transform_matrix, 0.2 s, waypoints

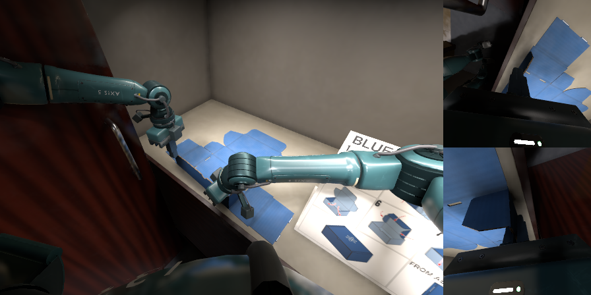R 405 94 34, 25 35 -90, -84 55 -2, 3. L 488 260 96, -3 -5 -100, 97 -26 -1, 0. Base. Head 12 42. Camera 109 16 506, 73 15 -67, 20 -98 0
right matrix: -0.487 -0.837 0.249 0.405 -0.761 0.547 0.350 0.094 -0.429 -0.019 -0.903 0.034; gripper: 0.003
left matrix: 0.260 0.965 -0.028 0.488 0.964 -0.261 -0.048 0.260 -0.054 -0.014 -0.998 0.096; gripper: 0.000
base: 0.000 0.000 0.000
head: 0.201 0.739

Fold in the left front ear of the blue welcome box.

right matrix: -0.504 -0.832 0.232 0.404 -0.758 0.555 0.343 0.093 -0.414 -0.003 -0.910 0.020; gripper: 0.000
left matrix: 0.261 0.965 -0.033 0.482 0.964 -0.262 -0.048 0.269 -0.055 -0.020 -0.998 0.067
